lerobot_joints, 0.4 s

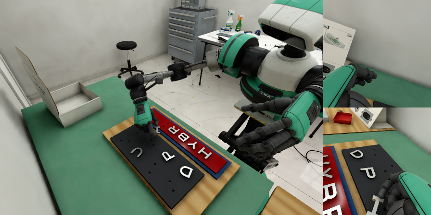R joints 56 49 -34 88 97 -83 -17, 518 -202 63, -33 26 -91, 64 77 -1, 20, tips 17 22 107, 18 70 108, 6 45 63, -10 42 57, -22 42 51. L joints 73 53 -33 138 -126 89 -63, 471 92 305, 40 -71 -58, -86 -51 4, 96, tips 15 12 123, 21 -106 124, 4 -106 125, -13 -107 122, -28 -104 102. Torso joints 218. Camera 786 207 573, -46 -64 -62, -81 59 -1
{"right_j1.pos": 55.7, "right_j2.pos": 49.3, "right_j3.pos": -34.4, "right_j4.pos": 88.1, "right_j5.pos": 97.5, "right_j6.pos": -82.7, "right_j7.pos": -17.1, "right_grip.pos": 21, "right_thumb_x.pos": 16.9, "right_thumb_y.pos": 22.2, "right_thumb_z.pos": 106.7, "right_index_x.pos": 17.7, "right_index_y.pos": 70.4, "right_index_z.pos": 107.7, "right_middle_x.pos": 6.3, "right_middle_y.pos": 44.6, "right_middle_z.pos": 62.8, "right_ring_x.pos": -10.1, "right_ring_y.pos": 41.8, "right_ring_z.pos": 56.5, "right_little_x.pos": -21.8, "right_little_y.pos": 41.8, "right_little_z.pos": 51.3, "left_j1.pos": 73.3, "left_j2.pos": 52.5, "left_j3.pos": -33.3, "left_j4.pos": 137.6, "left_j5.pos": -125.7, "left_j6.pos": 88.6, "left_j7.pos": -63.4, "left_grip.pos": 100, "left_thumb_x.pos": 15.0, "left_thumb_y.pos": 12.0, "left_thumb_z.pos": 123.1, "left_index_x.pos": 21.1, "left_index_y.pos": -105.6, "left_index_z.pos": 124.2, "left_middle_x.pos": 4.0, "left_middle_y.pos": -106.2, "left_middle_z.pos": 125.3, "left_ring_x.pos": -12.6, "left_ring_y.pos": -106.9, "left_ring_z.pos": 121.5, "left_little_x.pos": -28.1, "left_little_y.pos": -104.4, "left_little_z.pos": 102.2, "t1.pos": 217.8}

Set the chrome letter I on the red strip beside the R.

{"right_j1.pos": 43.4, "right_j2.pos": 62.5, "right_j3.pos": -28.5, "right_j4.pos": 105.4, "right_j5.pos": 95.1, "right_j6.pos": -68.7, "right_j7.pos": 1.6, "right_grip.pos": 6, "right_thumb_x.pos": 17.6, "right_thumb_y.pos": 31.7, "right_thumb_z.pos": 103.3, "right_index_x.pos": 19.0, "right_index_y.pos": 60.3, "right_index_z.pos": 104.1, "right_middle_x.pos": 6.3, "right_middle_y.pos": 44.4, "right_middle_z.pos": 62.7, "right_ring_x.pos": -10.4, "right_ring_y.pos": 41.8, "right_ring_z.pos": 56.7, "right_little_x.pos": -21.7, "right_little_y.pos": 41.7, "right_little_z.pos": 50.5, "left_j1.pos": 73.3, "left_j2.pos": 52.5, "left_j3.pos": -33.3, "left_j4.pos": 137.6, "left_j5.pos": -125.7, "left_j6.pos": 88.6, "left_j7.pos": -63.4, "left_grip.pos": 100, "left_thumb_x.pos": 15.0, "left_thumb_y.pos": 12.0, "left_thumb_z.pos": 123.1, "left_index_x.pos": 21.1, "left_index_y.pos": -105.6, "left_index_z.pos": 124.2, "left_middle_x.pos": 4.0, "left_middle_y.pos": -106.2, "left_middle_z.pos": 125.3, "left_ring_x.pos": -12.6, "left_ring_y.pos": -106.9, "left_ring_z.pos": 121.5, "left_little_x.pos": -28.1, "left_little_y.pos": -104.4, "left_little_z.pos": 102.2, "t1.pos": 217.8}
